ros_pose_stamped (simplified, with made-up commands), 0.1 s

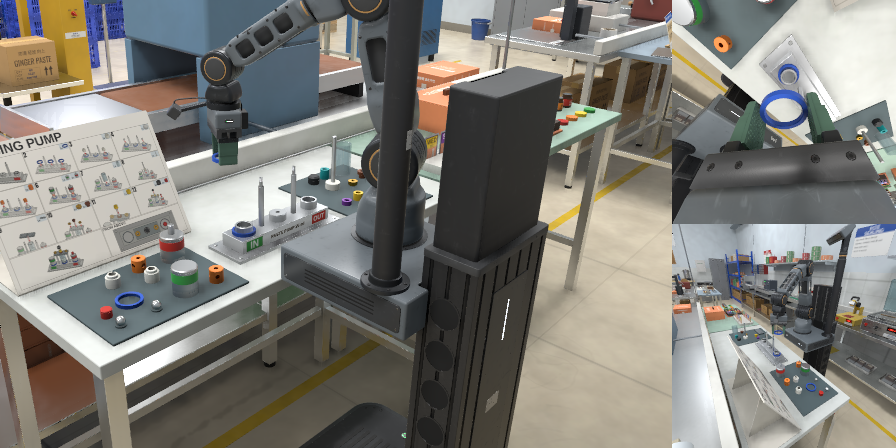R 391 154 226, 1 1 -100, 88 -47 0, 52. Base. Camera -704 1056 730, 59 -69 -43, -75 -66 4
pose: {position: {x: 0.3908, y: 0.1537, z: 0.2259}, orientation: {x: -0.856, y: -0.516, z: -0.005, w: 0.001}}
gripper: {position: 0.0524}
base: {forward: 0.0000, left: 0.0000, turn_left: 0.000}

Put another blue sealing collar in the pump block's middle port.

pose: {position: {x: 0.3842, y: 0.0895, z: 0.2246}, orientation: {x: -0.868, y: -0.496, z: -0.001, w: -0.002}}
gripper: {position: 0.0478}
